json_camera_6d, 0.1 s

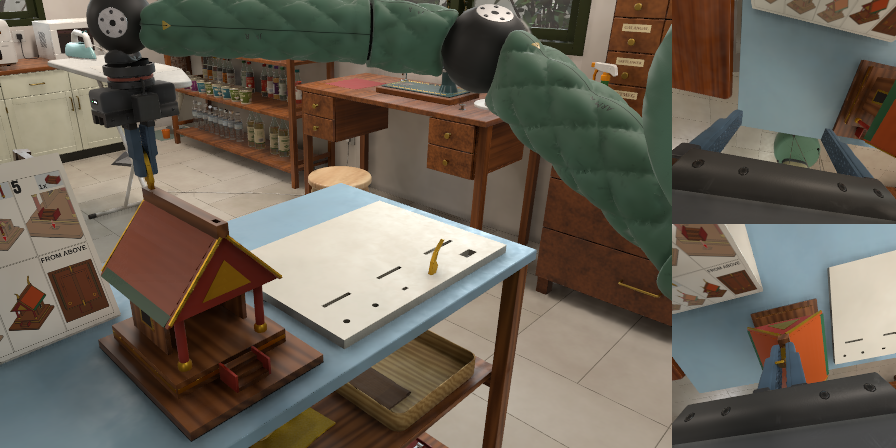R -287 -86 857, 3 92 39, 72 -29 63, 7. L -447 50 563, 1 91 41, 74 -28 61, 110. Camera 548, -1 -91 -41
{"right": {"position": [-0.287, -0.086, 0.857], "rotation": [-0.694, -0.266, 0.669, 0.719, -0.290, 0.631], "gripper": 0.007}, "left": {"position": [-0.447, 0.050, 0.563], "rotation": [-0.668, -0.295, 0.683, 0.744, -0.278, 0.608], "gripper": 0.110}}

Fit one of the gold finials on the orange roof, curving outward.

{"right": {"position": [-0.287, -0.077, 0.861], "rotation": [-0.694, -0.266, 0.669, 0.719, -0.290, 0.632], "gripper": 0.000}, "left": {"position": [-0.447, 0.050, 0.563], "rotation": [-0.668, -0.297, 0.682, 0.744, -0.277, 0.608], "gripper": 0.110}}
